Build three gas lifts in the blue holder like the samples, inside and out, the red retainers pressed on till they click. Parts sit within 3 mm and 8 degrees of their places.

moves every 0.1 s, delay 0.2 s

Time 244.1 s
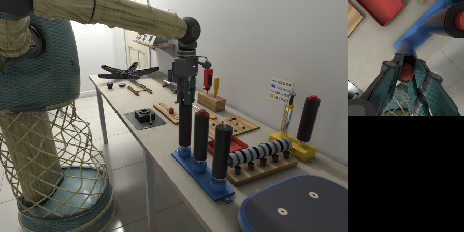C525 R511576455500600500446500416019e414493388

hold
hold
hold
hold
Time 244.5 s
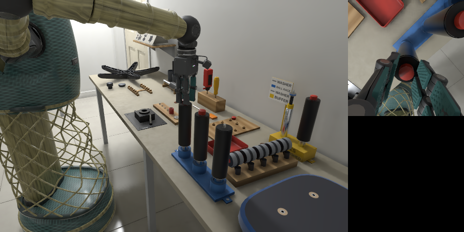C525 R511575455500600500446500416031e413492388

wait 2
R500488502e500499500
R503478505
R511482515499498500500
R520493526499496499500
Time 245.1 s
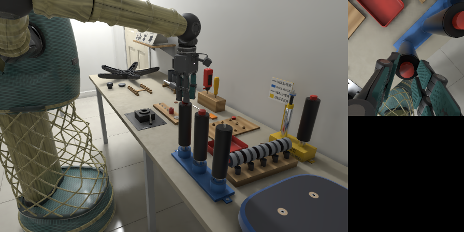C525 R512570456500600500446500416031e414491388

R527502534498494498500
R530508538498491496500
R531512540498488495500
R532514540498487494500
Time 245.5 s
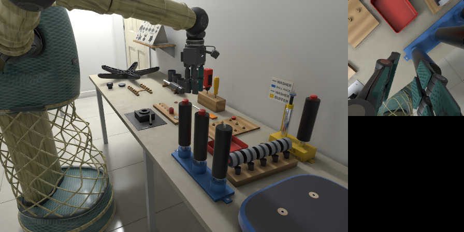C525 R523570469503600498454500411031e426488400

R531516538498487494500
R531517538498487493500e528510528
R531518538499487493500
R530519538499487493500
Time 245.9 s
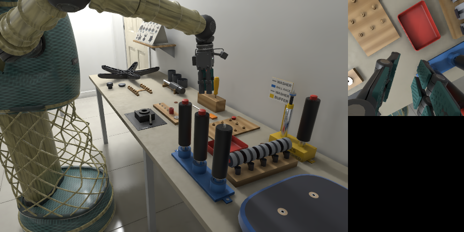C525 R537577486512599496472500404031e440491413

R530520537499487493500
R530521537499487493500
R529524537500487493500
R529525537501486493500
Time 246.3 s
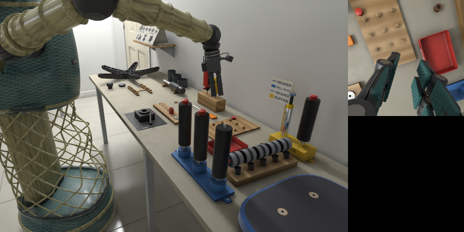C525 R550586503521598498492499400031e451496427

R529525535501486493500
R528526535500487493500
R528528535501487493500
R527528535502487493500
